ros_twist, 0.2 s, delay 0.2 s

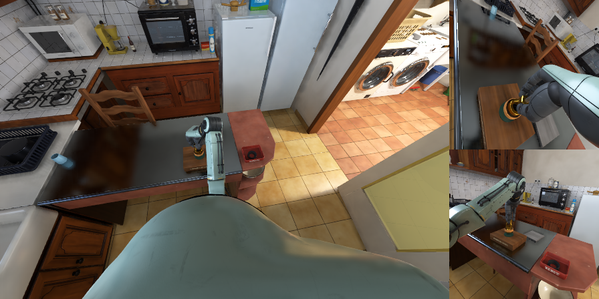R 634 22 155, 0 0 -100, 76 65 0, 18, tips 20 41 147, 28 75 149, 4 80 150, -16 74 146. Camera 100 -17 852, 55 -13 -82, -23 -97 0

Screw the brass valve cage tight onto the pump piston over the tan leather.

twist: {linear: {x: 0.001, y: 0.001, z: -0.015}, angular: {x: 0.00, y: 0.00, z: 0.00}}
gripper: {position: 0.003}
thumb: {thumb_x: 0.000, thumb_y: 0.000, thumb_z: 0.000}
index: {index_x: 0.000, index_y: 0.000, index_z: 0.000}
middle: {middle_x: 0.000, middle_y: 0.000, middle_z: 0.000}
ring: {ring_x: 0.000, ring_y: 0.000, ring_z: 0.000}
